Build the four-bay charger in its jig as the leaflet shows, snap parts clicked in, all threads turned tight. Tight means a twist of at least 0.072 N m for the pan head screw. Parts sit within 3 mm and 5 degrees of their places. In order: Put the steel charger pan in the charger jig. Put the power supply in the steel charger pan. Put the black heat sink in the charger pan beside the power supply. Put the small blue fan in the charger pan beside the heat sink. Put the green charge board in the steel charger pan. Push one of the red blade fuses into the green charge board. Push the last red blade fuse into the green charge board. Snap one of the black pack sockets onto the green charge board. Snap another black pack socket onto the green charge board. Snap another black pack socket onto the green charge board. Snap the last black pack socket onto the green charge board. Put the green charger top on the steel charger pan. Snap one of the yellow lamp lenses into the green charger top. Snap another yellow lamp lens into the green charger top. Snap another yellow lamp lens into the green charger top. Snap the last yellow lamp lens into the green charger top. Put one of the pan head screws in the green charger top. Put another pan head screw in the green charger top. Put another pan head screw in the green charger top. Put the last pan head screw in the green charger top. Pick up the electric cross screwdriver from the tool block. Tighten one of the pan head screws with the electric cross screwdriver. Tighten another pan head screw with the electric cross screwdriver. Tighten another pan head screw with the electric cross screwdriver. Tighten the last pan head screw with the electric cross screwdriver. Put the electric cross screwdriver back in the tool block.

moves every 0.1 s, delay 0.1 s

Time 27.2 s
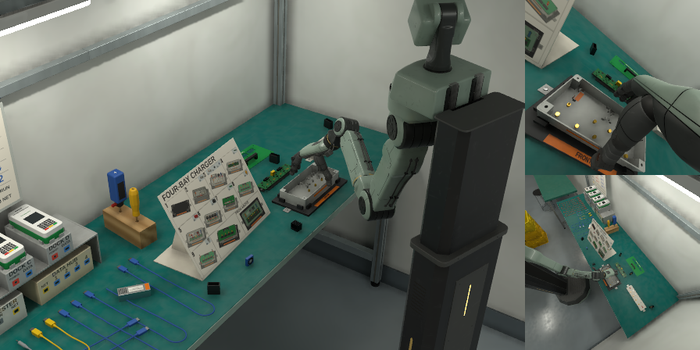C532 R550843791501600499417501556115t520480644i527631646m505631648r483632643e595809699

Rt500502501
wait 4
Rt500501500i499499500m500492500r500498500
Rt500502501i496497501m500461495r500476501
Rt500504502i494496501m501433472r501439487
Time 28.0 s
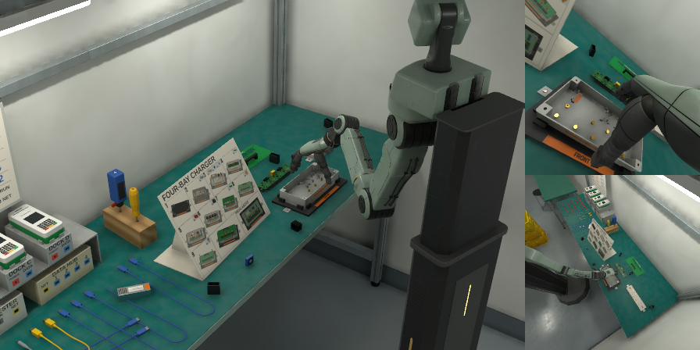C532 R550842792501600499417501556115t520482645i527630647m505626648r483630643e595809699

Rt500504503i494496502m502436454r503422452
Ri496497501m504462455r503446441
Rm502487473r502477456
hold
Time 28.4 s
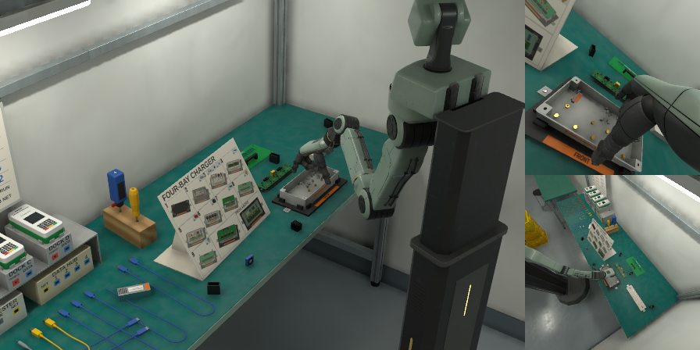C532 R550842792501600499417501556084t520487647i520626648m507555601r486550593e595809699

Rm500498492r500499492
Rm500499494
R500499500
hold
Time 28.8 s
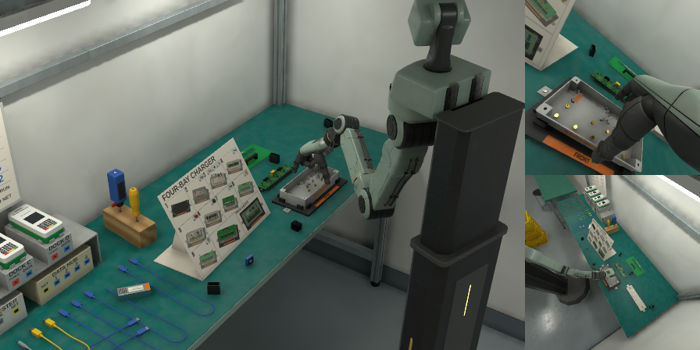C532 R550842792501600499417501556083t520487647i520625648m508552591r486548581e595809699

hold
hold
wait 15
R499489497t500504501i500496501
R498476492t500502501i500497501
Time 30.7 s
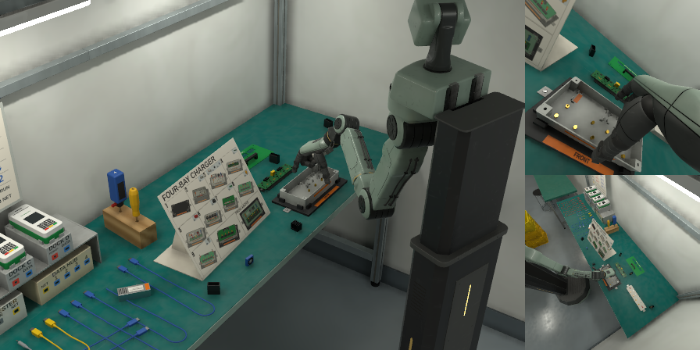C532 R550840791501600499417501556082t520487647i520625648m508552590r486548580e595809699

R495467479500498500500i500498501
R491466463500495500500
R487474449499494500500
R484484441499493500500
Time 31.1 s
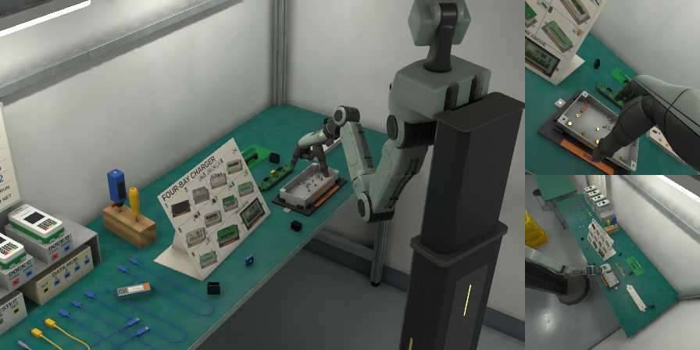C532 R546826776501600500414500551080t520489648i520623649m508552590r486548580e594812693

R480492438499492500500
R478497438499492500500
R476500439498492500500
R474501440498492500500
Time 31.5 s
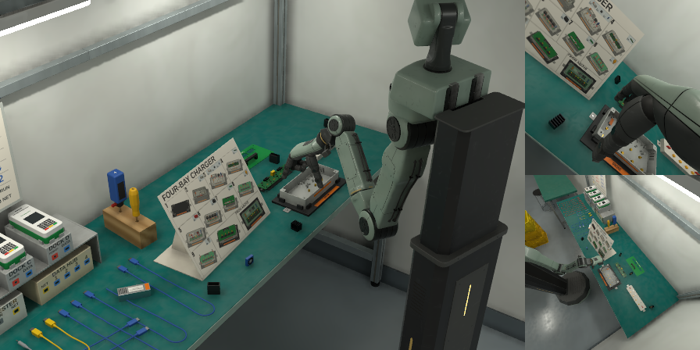C532 R537824749501600501409500541079t520489648i520623649m508552590r486548580e595817678

R472501440499492500500
R469501441499492500500
R467501443499491501500
R464500445499491501500
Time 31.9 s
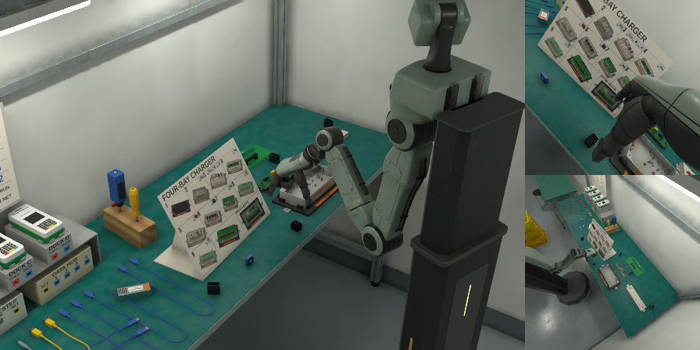C532 R524824723501600501404501529079t520489648i520623649m508552590r486548580e596819666

R462500446498491501500
R460501448498491501500
R457501450499491501500
R455501451499492501500
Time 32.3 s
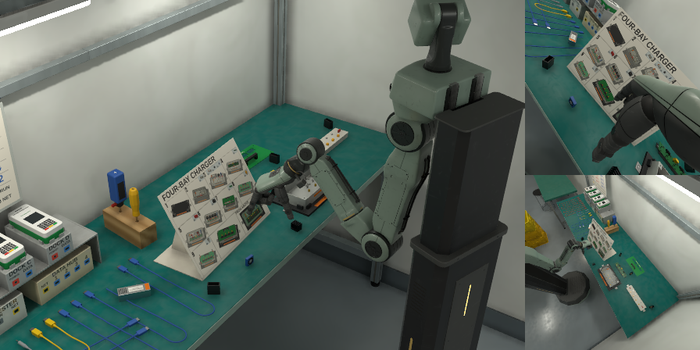C532 R507824701501600500401501517079t520489648i520623649m508552590r486548580e594819662

R453500454499492501500
R450500456499491501500
R448500458499491501500
R447500460499491501500
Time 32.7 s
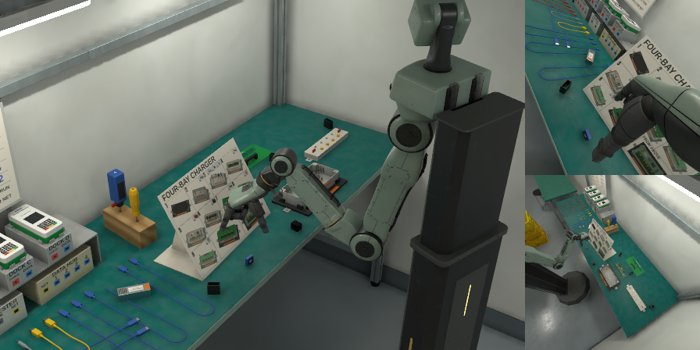C532 R486824681501600500400501504079t520489648i520623649m508552590r486548580e582817662

R445500463499491502500
R444500465499492502500
R442500468500492501500
R441500470500492501500
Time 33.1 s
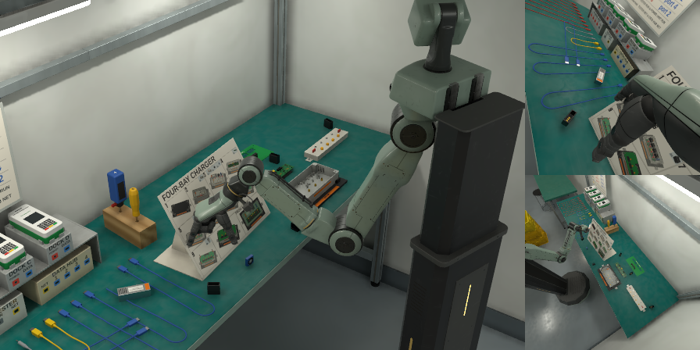C532 R462824666502600500400502492079t520489648i520623649m508552590r486548580e563811661

R441500473499492502500
R442501475499493502500
R447504479500494502500
R452506483500494502500
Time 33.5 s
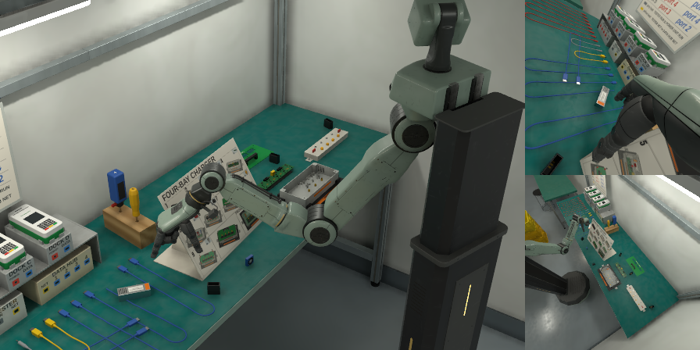C532 R437825655502600500402502481079t520489648i520623649m508552590r486548580e544800659

R456509485500495502500
R462512489500496502500
R469516491500496502500
R471518492499496502500
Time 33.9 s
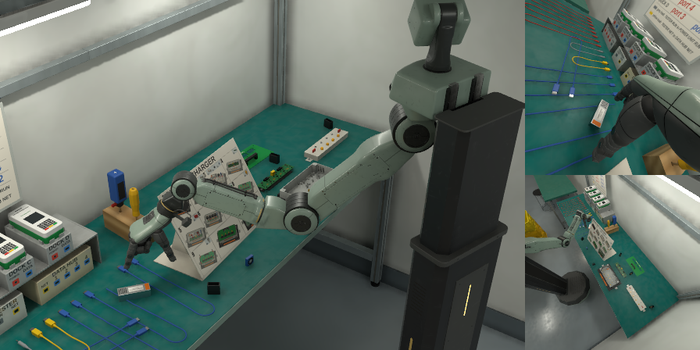C532 R420830649501600501404501474079t520489648i520623649m508552590r486548580e532789658

R474522493
R480528496500498502500
R487531497
R493526498
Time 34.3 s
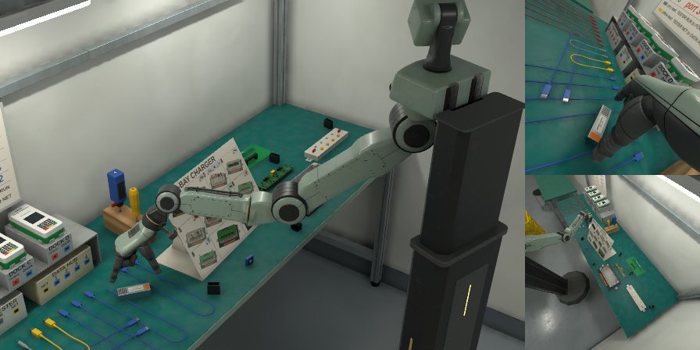C532 R411842647501600500405501470079t520489648i520623649m508552590r486548580e524780657

R497518500500500501500
R499509500
R500502500
hold
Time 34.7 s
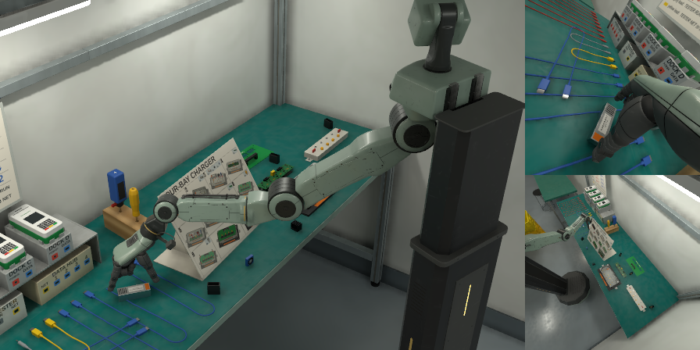C532 R410847646500600500405500470079t520489648i520623649m508552590r486548580e523779657

hold
hold
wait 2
R499506501t500503501i500497501
R499512502t500504501i500495501
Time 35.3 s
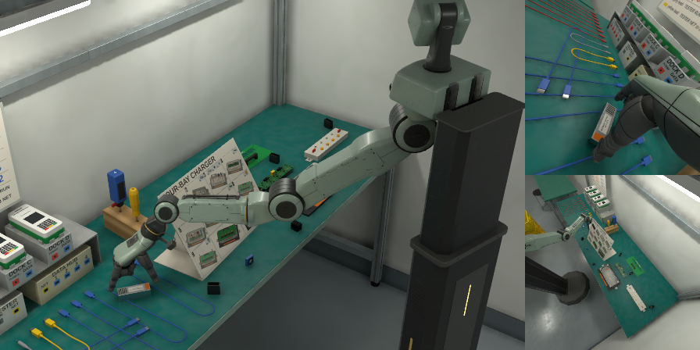C532 R410848647500600500405500470079t520489648i520622649m508552590r486548580e523778657

R499513501t500505500
R500512500t500505500i500496500
R501507500t499504500i499496500
Rt499504500
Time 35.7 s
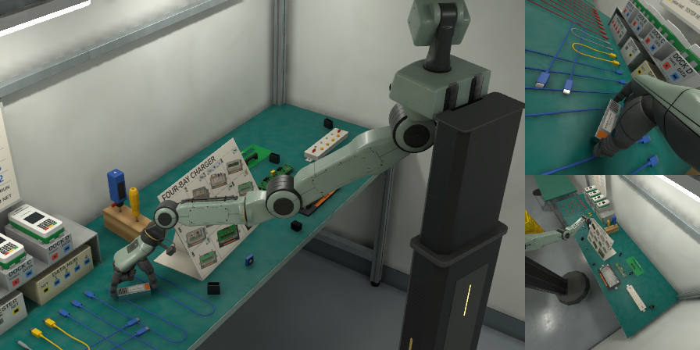C532 R410853647500600500405500470069t520496649i520615650m508552590r486548580e521776658

Rt500504500i500496500
Rt500504500
Rt500504500i500497500
Rt500499500i500501500
Rt500509501i500491501m500500498r500500498
Rt501519501i501481501m500499496r500500496
Rt501527500i502473500
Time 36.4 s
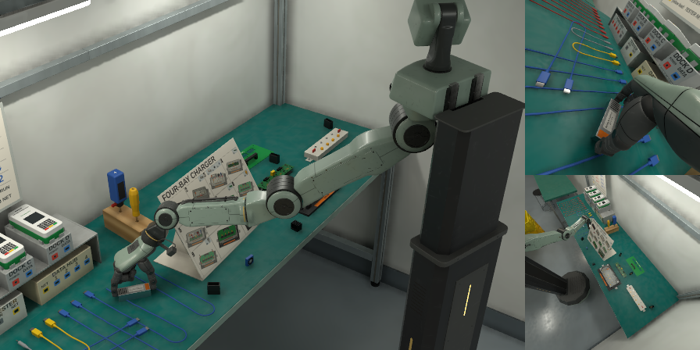C532 R410853647500600500405500470061t519501649i519611650m508552588r486548578e522777658

Rm500500496r500500496
Rt501527500i502474500m500500496r500500497
Rm500500496r500500497
R500497500m500500496r500501497
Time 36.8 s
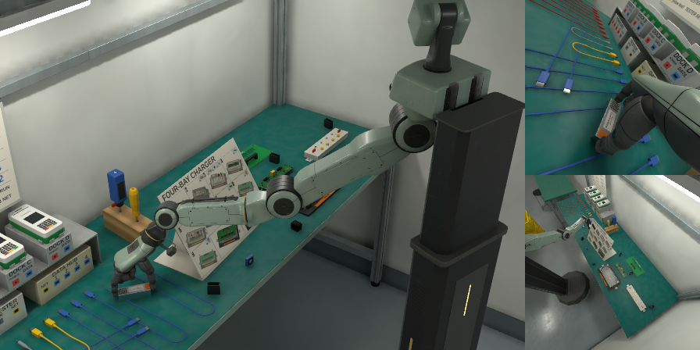C532 R410853647500600500405500470060t520502649i520610650m508552583r486548574e522777658

R500487500m501500496r500501497
R501475500
R506466501m500500497r500501497
R510463502
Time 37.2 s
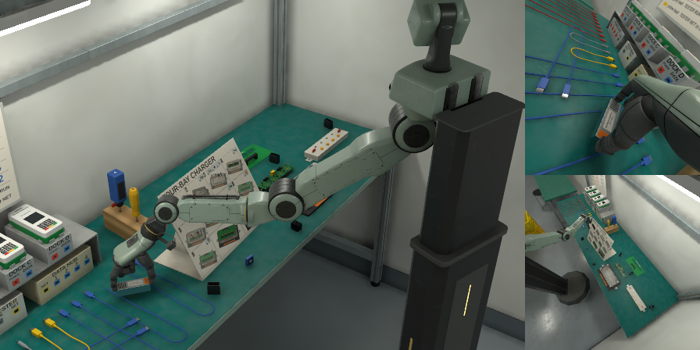C532 R411843647500600500405500470060t520502649i520610650m509552579r486549571e525781658

R512462503m500501498r500501497
R517465505
R523468506500501499500m500502498r500502498
R526469507
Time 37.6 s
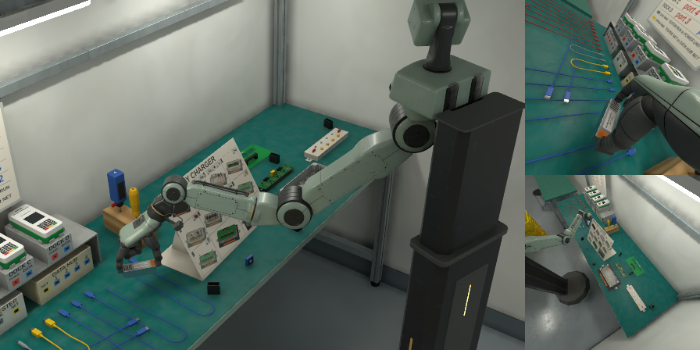C532 R419828649499600500404499471061t520502649i520610650m508553577r486551568e531788658

R530471508500501499500
R535474511500502499500
R539477512500502499500
R544479515500503498500
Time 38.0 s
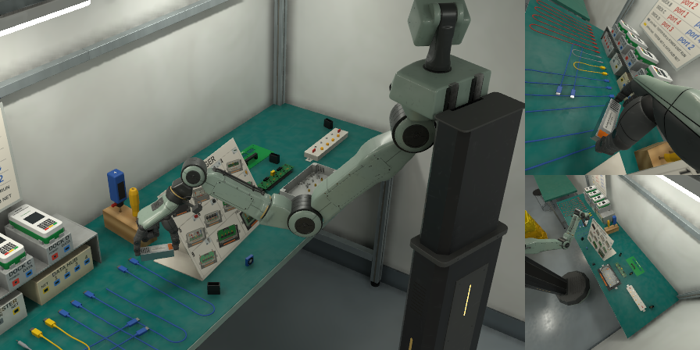C532 R433816654498600500404498474061t520502649i520610650m508554576r486552567e540796660

R549481519500505498500
R553484523500507498500
R558487527500509498500
R560491530500511498500
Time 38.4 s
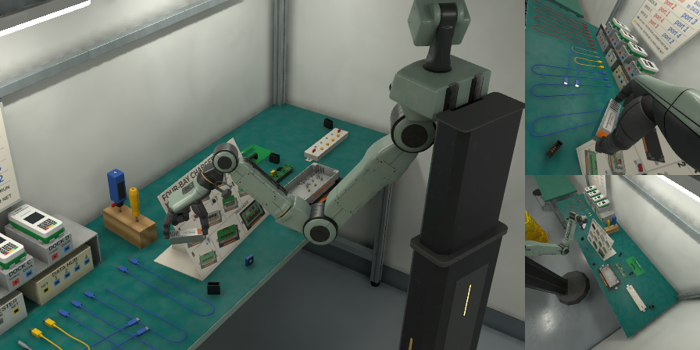C532 R457809664499600501401499484061t519502649i520610650m508554576r486552567e553805663

R559494533500513498500
R557497537500515498500
R555499540500518498500
R553500542500520498500
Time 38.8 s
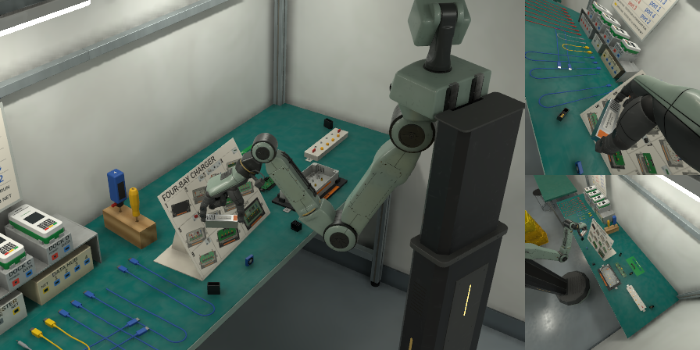C532 R482807680499600500400499507061t519502649i520610650m508554576r486552567e569813665

R550500545501522499500
R548500548501524499500
R546500551500526498500
R543501554500529498500
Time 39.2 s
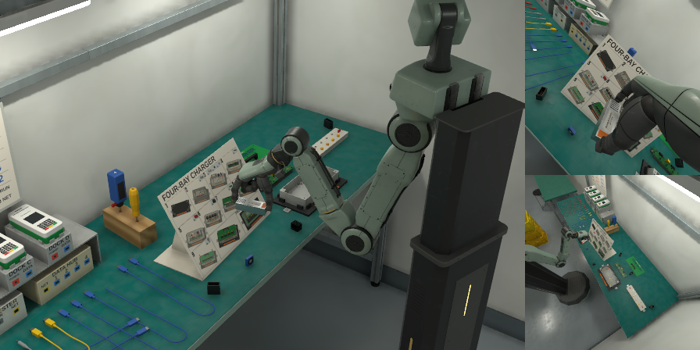C532 R503807700499600500409499542061t519502649i520610650m508554576r486552567e581816667

R539500556501531499500
R537500557501532499500
R534501559501534498500
R531503561501535498500
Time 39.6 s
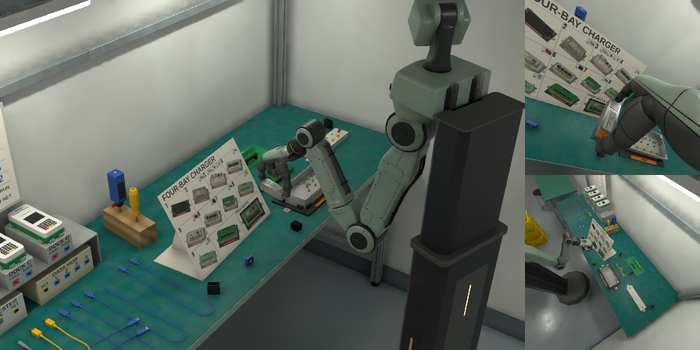C532 R520807726499600500440500580061t519502649i520610650m508554576r486552567e584816671

R527505563502536499500
R525508564502538499500
R522512564502539499500
R519517562502538499500
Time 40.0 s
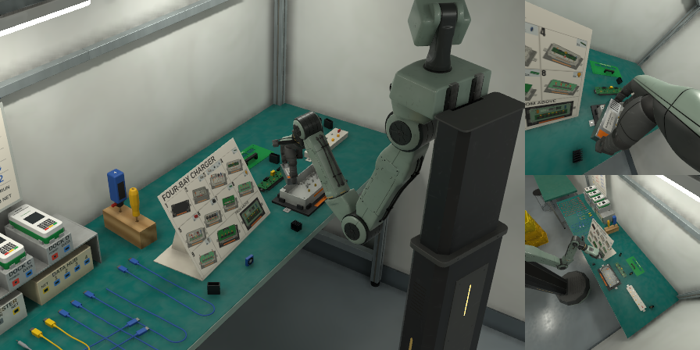C532 R530811753500600500492500600061t519502649i520610650m508554576r486552567e580814680

R515522558502535499500
R512528553502532499500
R510535546502528499500
R508540539502524500500
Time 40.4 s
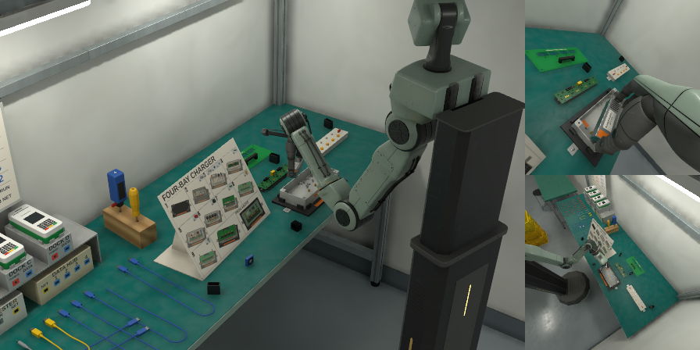C532 R536823776501600500540500592061t519502649i520610650m508554576r486552567e575809690

R505544528502518500500
R503546518502511500500
R501537509502505500500
R500524502501502500500
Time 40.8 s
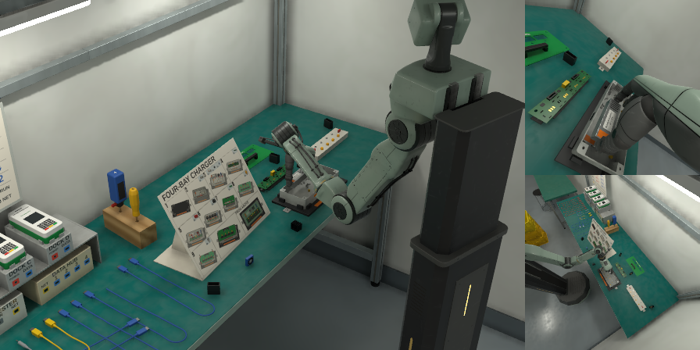C532 R538841785501600501557499582061t519502649i520610650m508554576r486552567e575808692

R500512500t502527500i501474500
hold
hold
hold
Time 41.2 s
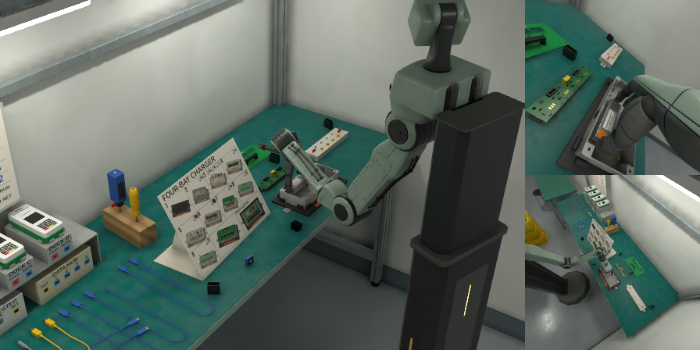C532 R538845785501600501557499582061t520502649i519610650m508554576r486552567e575808692

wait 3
R500505500500499501500
R500511500499498501500
R500512500
R501510500
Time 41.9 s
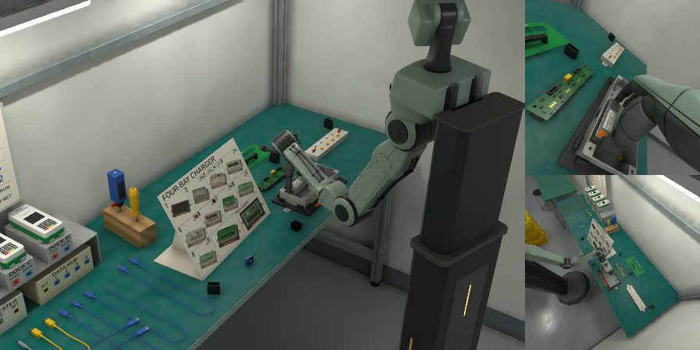C532 R537848785500600500556500583061t520502649i519610650m508554576r486552567e576809691

R500506500
hold
hold
Rt501520500i502480501
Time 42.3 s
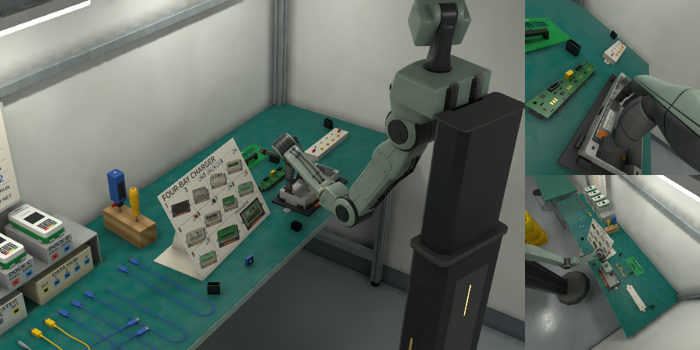C532 R538850785500600500556500583064t520500649i519612650m508554576r486552567e576809691

R500500500t500507501i500493501
Rt500499500i500501500
hold
Rt500499500i500501500
hold
R500499500t500497500i500502500
R500498500t501496500i500503500
R500490500
R500481500
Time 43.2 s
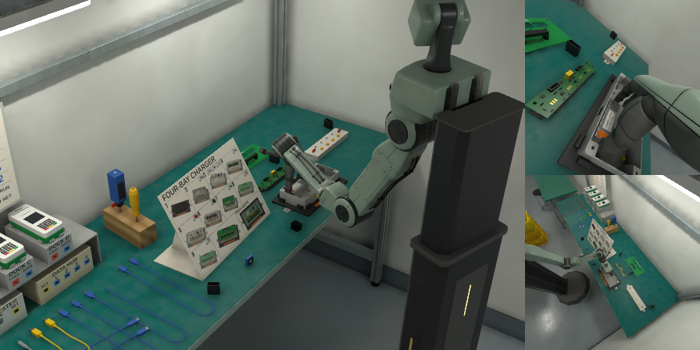C532 R538848785500600500556500583070t520496649i519616650m508554576r486552567e576809691

R500477500t500500501
R500479500
R500487500t499501500i500501500m500499505r500498504
Rt500500499m500499507r500497508
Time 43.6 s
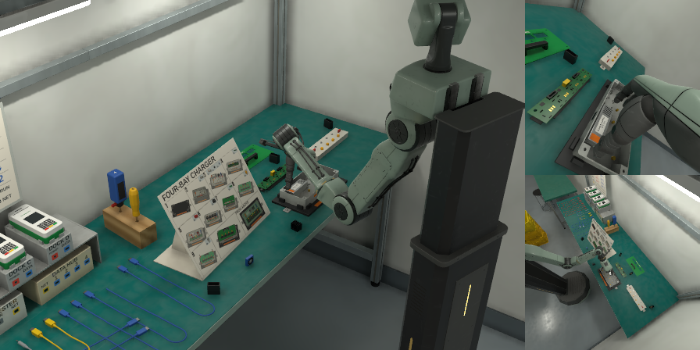C532 R538839785500600501556500583070t520496650i519616650m508554577r486552568e575808693

Ri501501500m500501508r500497509
Rt500498499i501501500m500500507r500498508
Rm500500506
Rm500499505r500500503
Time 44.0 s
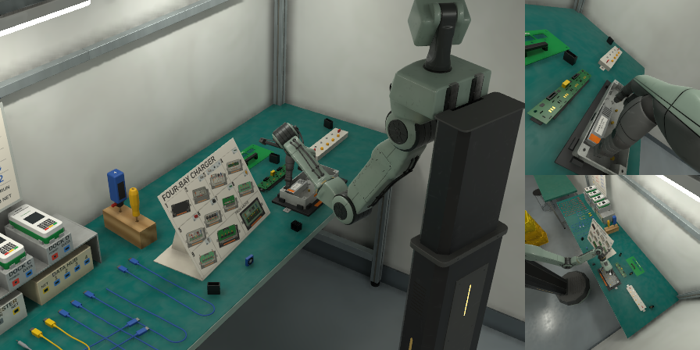C532 R538839785500600500556500583072t520495649i520618650m508553586r486548578e575808693

R500498497500498500500t500504500i500497500
R499495491499493500500t500507500i500493500
R499494481499485499500t500510500i500490500
R498496470499477499500t500510500i500490500
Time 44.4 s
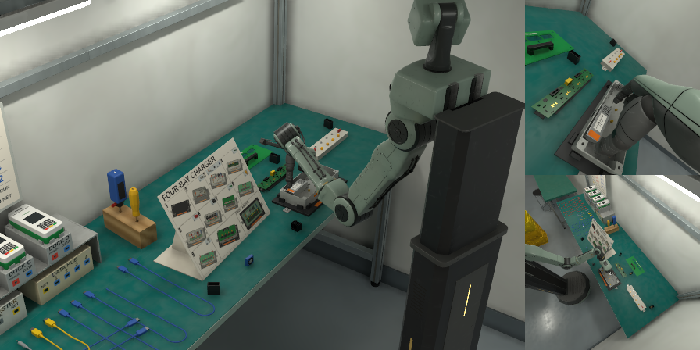C532 R537838781501600500545500589061t520501649i520611650m508553589r486548579e578810689

R498499462498471499500t500511500i500490500
R498500460497468498500t500511500i500489500
R498500459497468499500t500511500i500489500
R497500459497468500500t500510500i500489500
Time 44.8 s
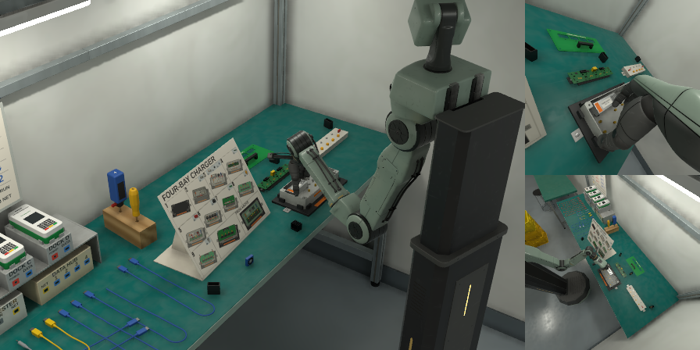C532 R537837764504600498500502600042t520514649i520598650m508553589r486548579e588816675

R498501459496468499500t500509500i500495500
R498501459495468499500t500502500i500495500
R497502459495468500500t500502500
R497503460495468501500i500496500
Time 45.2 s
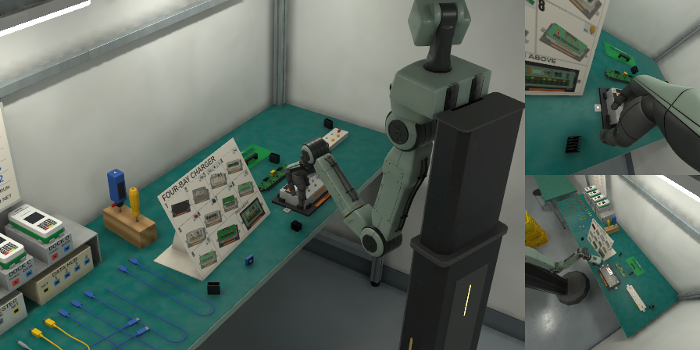C532 R536838745507600495453508588032t520521649i520590650m508553589r486548579e597819665

R498509465495472501500t500510498i501489498m500500498r500500498
R498516473496478500500t500502500i499500500m500500501r500500501
R499519483497486500500m500500501r500500501
R500517492498494501500
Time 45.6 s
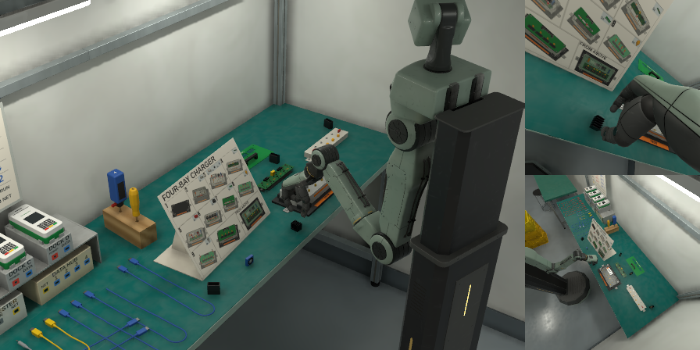C532 R535843733510599493427512567026t520525648i520588650m508552589r486548580e602820658

R500512498i500502500
R500505500499500500500
hold
hold
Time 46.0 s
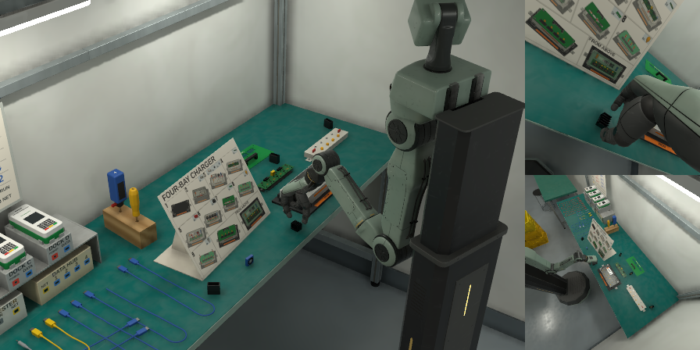C532 R535846732509599492426512566028t520524649i520589650m508553590r486548580e603820657

hold
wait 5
R500501500
hold
hold
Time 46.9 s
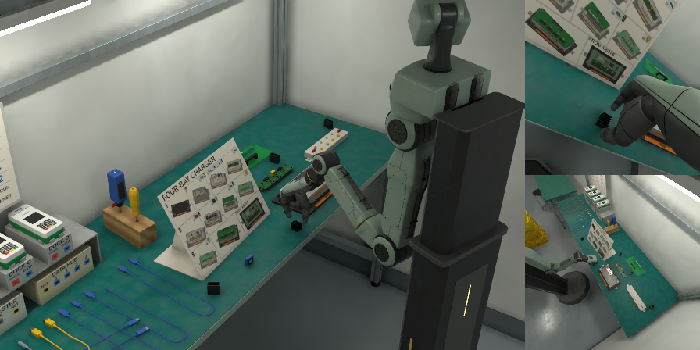C532 R535847732509599492426512566028t519524649i520589650m508553590r486548580e603820657

hold
R500505500t500504500i500496500
R500511500t500505500i500495500
R501512500t500505500i500495500
R501509500t500505500i500495500
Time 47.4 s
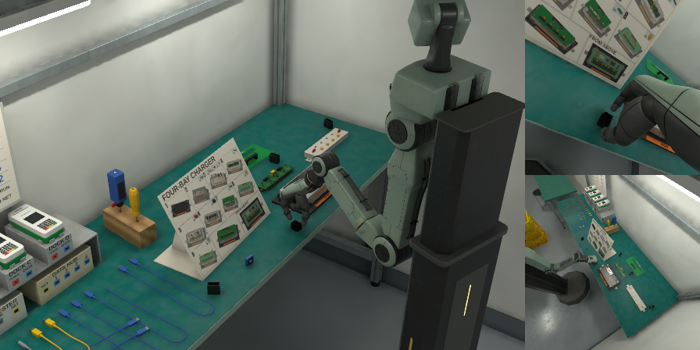C532 R535850732509599492426512566023t520527649i520586650m508553590r486548580e604820656

R500505500t500504500i501495500
Rt500504500i501495500
Rt500504500i501495500
Rt500504500i500495500
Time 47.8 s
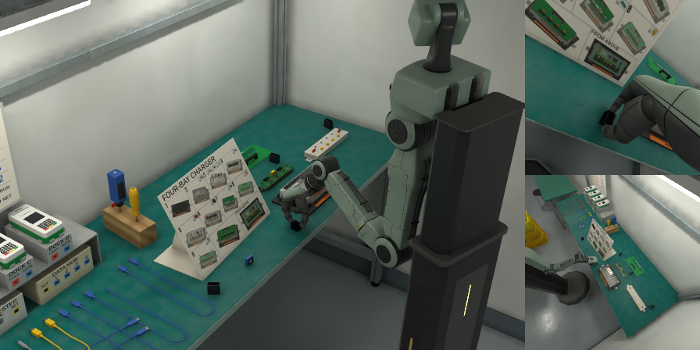C532 R535852732509599492426512566016t520532649i521581650m508553590r486548580e604820656

Rt500501500i500499500
Rt500506498i500494498m500500499r500500499
Rt501512497i502488497m500499496r500500496
Rt501515496i502485496
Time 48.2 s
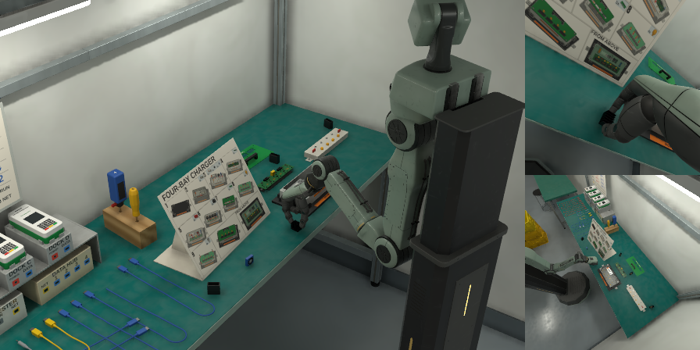C532 R535852732509599492426512566013t520534649i521579650m508553589r486548579e604820656

Rm500500496r500500496
Rt501515496i502485496m500500496r500500497
Rm500500496r500500497
Rm500500496r500501497
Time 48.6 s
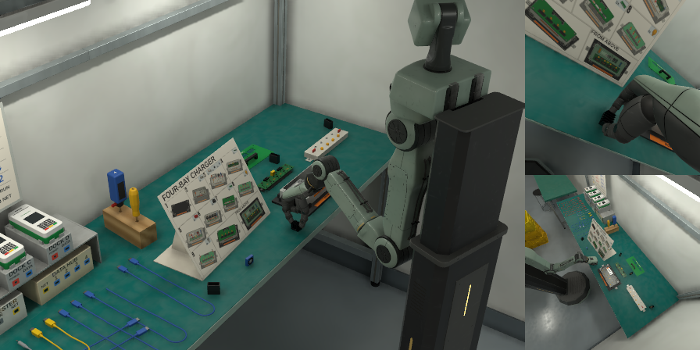C532 R535852732509599492426512566012t520534648i521578650m508552583r486549574e604820656

R500498500m500500496r500501497
R500488501500501501500
R501475504500503501500m500500496r500501497
R504466515500510500500
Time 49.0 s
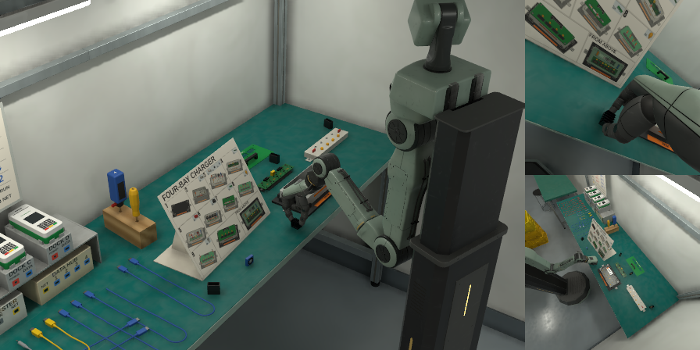C532 R535846733508599492427511567012t520534648i521578650m508552579r486550571e603820657

R506463529501518500500
R509471546502527500500m500502498r500501498
R512482558502535499500
R514492562502538499500
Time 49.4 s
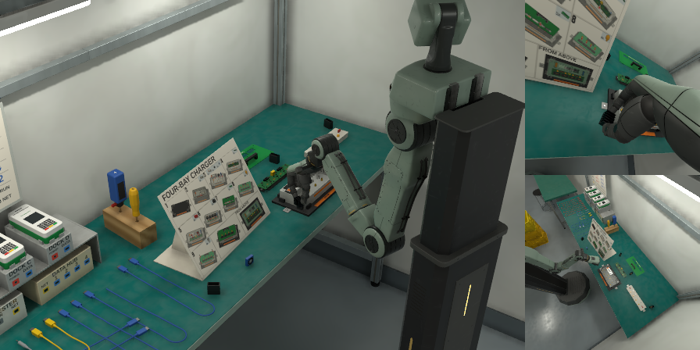C532 R539834752505600492458509590013t519534648i521578650m508554576r486551568e594818670

R514497562502538500500
R514499562502538500500
R513500561502538500500
R512502558502536499500
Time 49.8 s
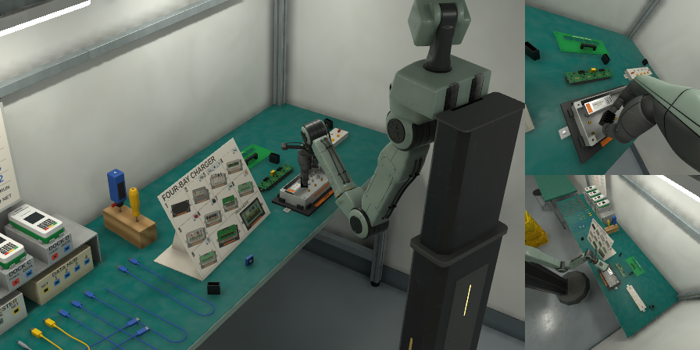C532 R544833779499600491515509599013t519534648i521578650m508554575r486551568e585812688

R512503554501533499500
R510510545501528500500
R508521535501522500500
R506525522501514499500
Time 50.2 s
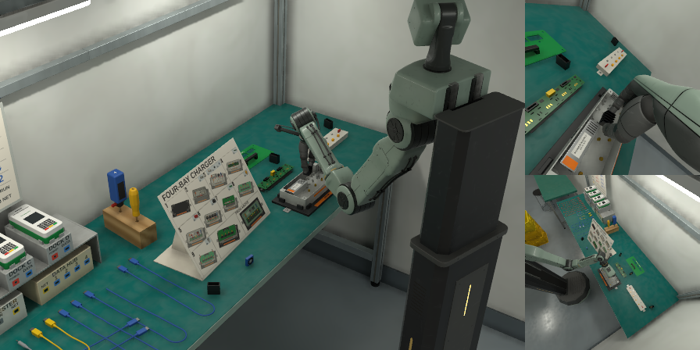C532 R548838799495600492554509584013t519534648i521578650m508554575r486551568e578803704

R503520510501506499500
R500513502
hold
hold
